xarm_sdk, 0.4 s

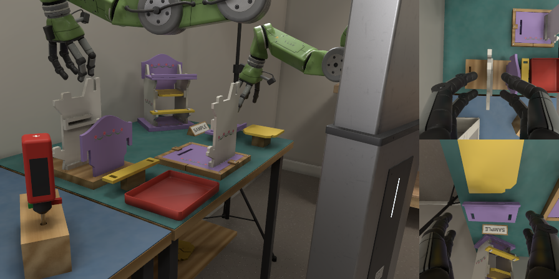R 465 -209 927, 32 -1 -95, -26 96 -10, 126, tips 18 -74 147, 18 74 147, -18 74 147, -18 -74 147. L 526 389 1055, 9 -30 -95, -96 -29 0, 41, tips 18 28 146, 18 -29 146, -18 -29 146, -18 29 147. Base. Camera -410 803 1179, 69 -67 -29, -69 -73 5
right.set_servo_cartesian([465.1, -208.9, 927.0, -174.0, 17.6, -162.9])
right.set_gripper_position(850)
right.move_thumb(18.4, -73.9, 146.7)
right.move_index(18.4, 73.7, 146.7)
right.move_middle(-18.4, 73.7, 146.7)
right.move_ring(-18.4, -73.7, 146.7)
left.set_servo_cartesian([526.4, 388.7, 1055.3, 179.8, -17.9, -73.4])
left.set_gripper_position(277)
left.move_thumb(18.4, 28.5, 146.2)
left.move_index(18.4, -28.5, 146.4)
left.move_middle(-18.4, -28.7, 146.5)
left.move_ring(-18.4, 28.9, 146.8)
base.move(0.0, 0.0, 0.0)

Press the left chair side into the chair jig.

right.set_servo_cartesian([465.0, -209.1, 927.0, -174.1, 17.7, -162.9])
right.move_thumb(18.4, -73.8, 146.7)
right.move_index(18.4, 73.6, 146.7)
right.move_middle(-18.4, 73.6, 146.7)
right.move_ring(-18.4, -73.6, 146.7)
left.set_servo_cartesian([527.0, 388.0, 1030.7, 180.2, -18.3, -73.9])
left.set_gripper_position(192)
left.move_thumb(18.4, 19.5, 146.2)
left.move_index(18.4, -23.6, 146.4)
left.move_middle(-18.4, -23.7, 146.5)
left.move_ring(-18.4, 23.9, 146.8)
